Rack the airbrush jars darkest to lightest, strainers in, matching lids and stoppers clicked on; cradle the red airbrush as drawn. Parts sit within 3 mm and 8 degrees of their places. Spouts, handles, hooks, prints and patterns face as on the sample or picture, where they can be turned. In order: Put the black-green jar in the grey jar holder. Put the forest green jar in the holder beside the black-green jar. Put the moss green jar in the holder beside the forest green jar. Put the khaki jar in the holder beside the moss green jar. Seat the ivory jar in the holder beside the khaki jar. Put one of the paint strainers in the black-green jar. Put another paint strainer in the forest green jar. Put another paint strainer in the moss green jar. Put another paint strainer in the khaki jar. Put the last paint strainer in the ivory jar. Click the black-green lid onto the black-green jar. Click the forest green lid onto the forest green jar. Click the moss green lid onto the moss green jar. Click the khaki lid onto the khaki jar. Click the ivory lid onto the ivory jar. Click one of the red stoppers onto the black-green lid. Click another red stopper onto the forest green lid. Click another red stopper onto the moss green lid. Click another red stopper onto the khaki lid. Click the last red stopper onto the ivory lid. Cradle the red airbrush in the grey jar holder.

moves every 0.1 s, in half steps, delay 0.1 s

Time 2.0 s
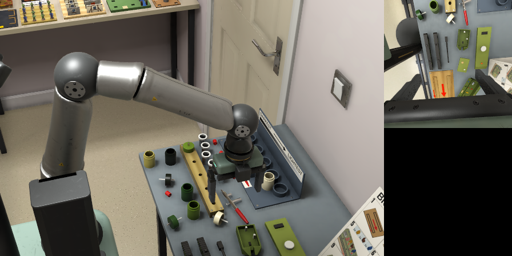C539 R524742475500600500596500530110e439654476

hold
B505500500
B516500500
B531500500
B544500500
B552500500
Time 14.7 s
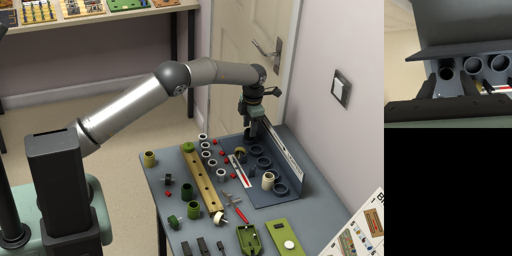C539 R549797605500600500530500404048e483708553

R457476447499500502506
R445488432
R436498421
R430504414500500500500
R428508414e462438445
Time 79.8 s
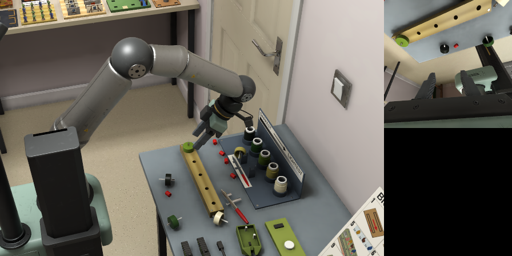C539 R497763552442582500500500400050e461670519

R406456514502512526500e458474492
R433470509502508520500e472484490
R463484504501504511500
R484492503501502504500
hold
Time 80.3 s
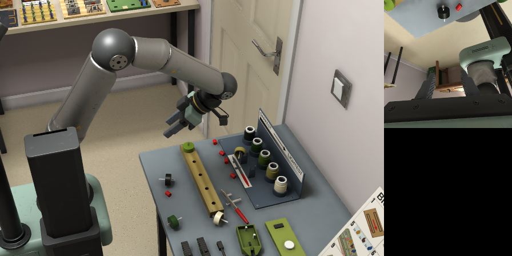C539 R479754554430571506492500400050e451664518

hold
hold
R500504500
R500512500e503512499
R500522500e503524499
R500532500e500534500
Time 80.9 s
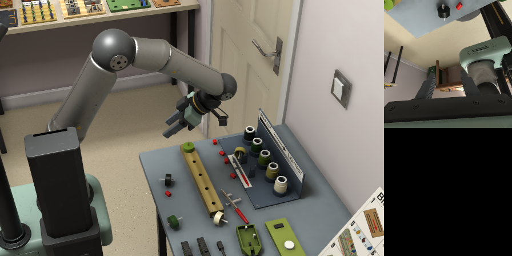C539 R479755554430571506492500400050e451665518

R500542500e502540501
R500550500e506544502
R500546500e504542501
R500540500e502540501
R500538500e500540500
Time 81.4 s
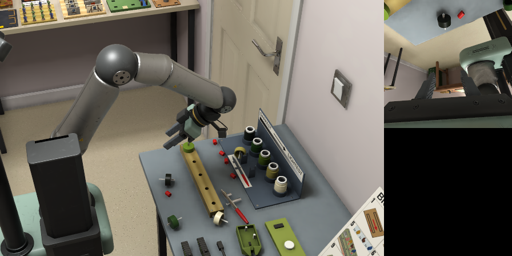C539 R479767554430571506492500400050e452675518

R500540500e500542500
R500540500e500542500
R500540500e502542501
R500542500e502540501
R500538500e500540500
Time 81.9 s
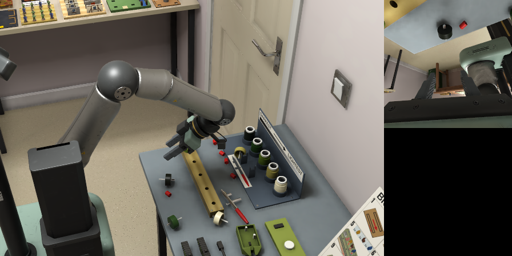C539 R479778554430571506492500400050e452687518

R500538500e500540500
R500538500e500540500
R500540500e502540501
R500540500e502540501
R500538500e499540502
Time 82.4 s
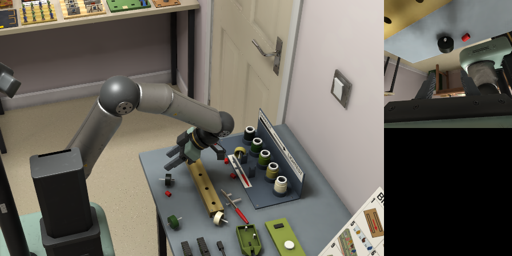C539 R479789554430571506492500400050e452698518

R500536500e497540501
R500530500e496538501
R500518500e496526499
R500506500e498512499
hold
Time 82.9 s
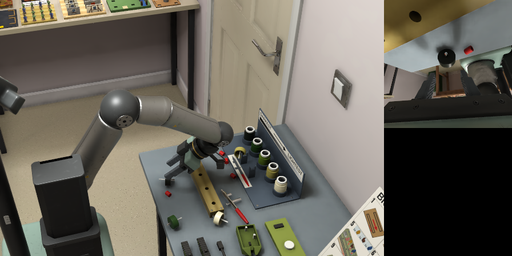C539 R479798554430571506492500400050e451708518

R500502500
hold
hold
R500506500
R500514500
R500524500
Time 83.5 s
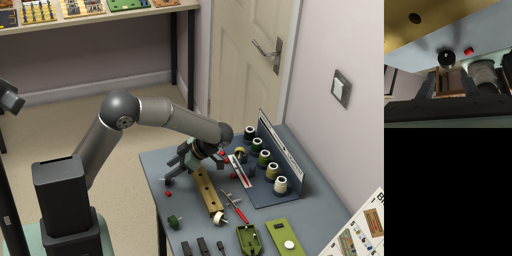C539 R479799554430571506492500400050e451708518

R500532500
R500536500
R500534500
R500526500
R500516500
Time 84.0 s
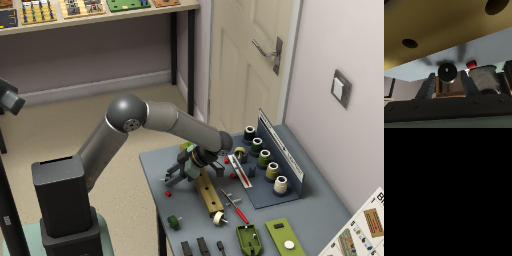C539 R479808554430571506492500400050e456711518

R500508500500498500500
hold
hold
R500500500500500500478
hold
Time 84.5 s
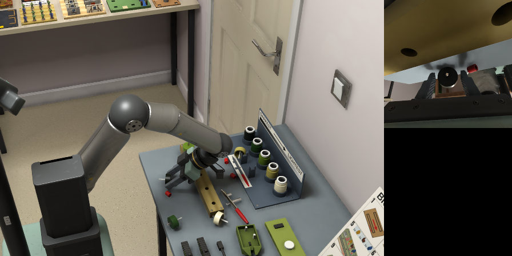C539 R479809554430571505493500400045e457712519

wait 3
R500500500500500500492
hold
hold
R500500500500500500516
hold
hold
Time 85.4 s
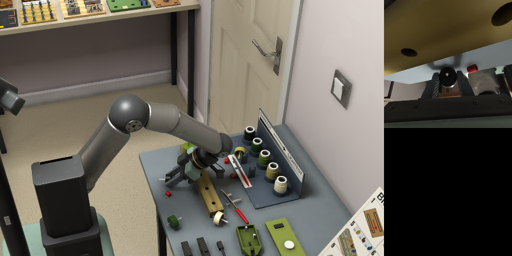C539 R479809554429571505493500400049e457712519

hold
R500498500
R500492500
R500482500
R500472500
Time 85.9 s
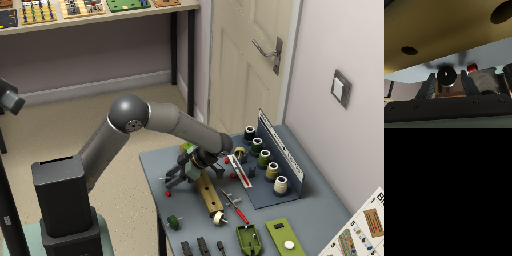C539 R479808554429571505493500400050e456711519

R500466500
R500464500
R500470500
R500480500
R500488500
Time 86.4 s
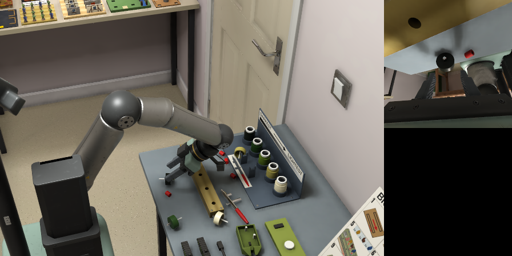C539 R479800554430571505492500400050e452708519

hold
hold
hold
R501510503500498500500
R502520505500496500500
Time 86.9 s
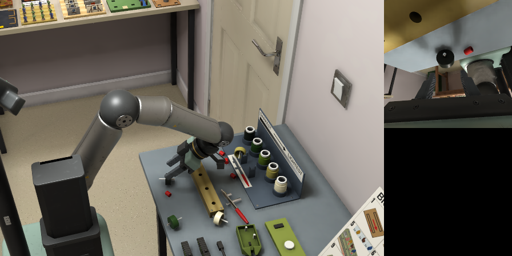C539 R479798554430571505493500400050e451708519

R501528503500496500500
R500532500e521512495
R500532500
R500530500
R499522502
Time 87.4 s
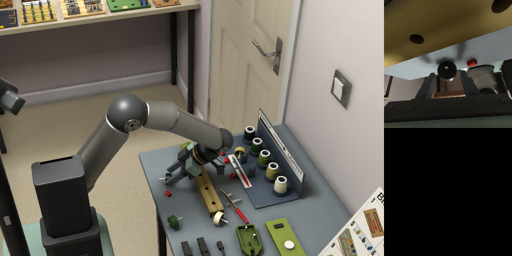C539 R479806555429571504495500400050e456711519

R500514500
R500508500
hold
hold
R500500500500500500482
hold
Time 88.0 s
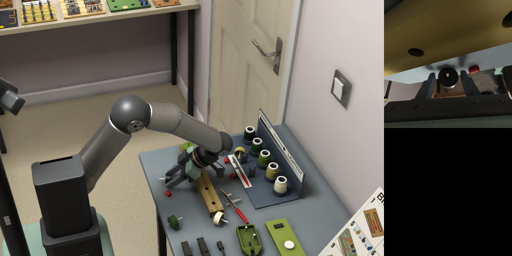C539 R479809555429571504495500400050e458712519

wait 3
R500500500500500500496
hold
hold
R500488500
R504476501501498498500
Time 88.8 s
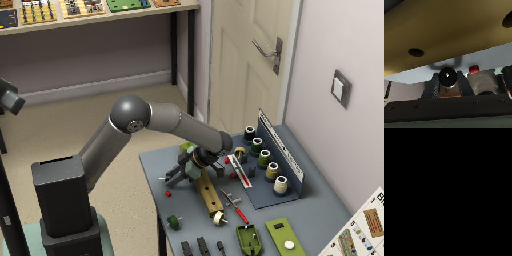C539 R479809555429571504495500400036e458712519

R519470511499496489500
R536468525499494478500
R558474541500492464500
R575482551500490451500
R584486557501490448500
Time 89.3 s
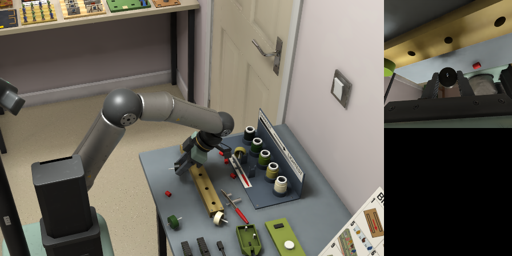C539 R489801562446584500500500400036e453709522

R585486559504488446500e486494516
R585484559504488446500
R585482559504490446500
R587482562506490447500
R588482562508488446500
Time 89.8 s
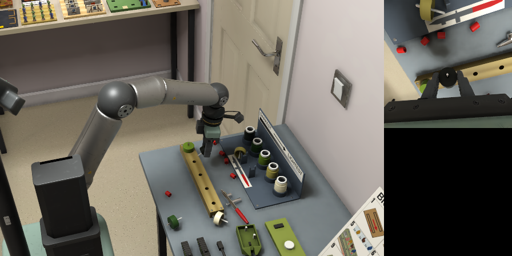C539 R513797578493600499511500401036e448707528

R587480562508488446500
R587478562510488446500
R586478564512488447500e500502517
R587476562512488447500e504506520
R584474563512488447500e500508530
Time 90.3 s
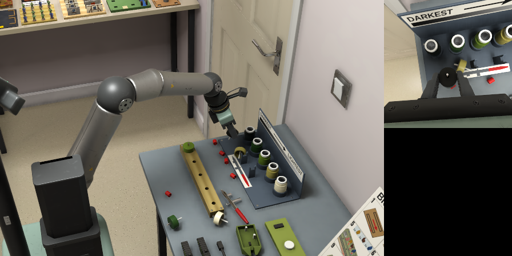C539 R537791596542590510523501403036e447708534

R576476560513490450500e500510538
R553494544512492464500
R528512524507494481500
R512512508503498492500
hold
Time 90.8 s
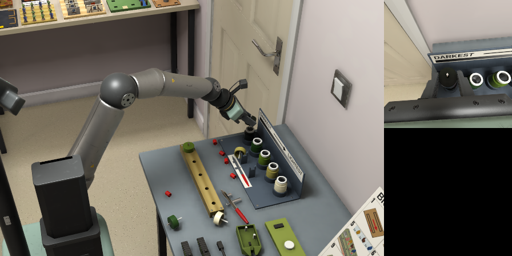C539 R551788608567571522530501405036e448710542

hold
R501502498500500500505
hold
R501502498
R501506498
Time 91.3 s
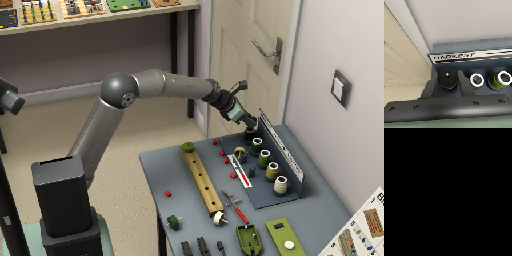C539 R551789608567571522530501405038e448710542

R501514498499500497500
R500520500
R499522502501500498504
R500522500
R500520500
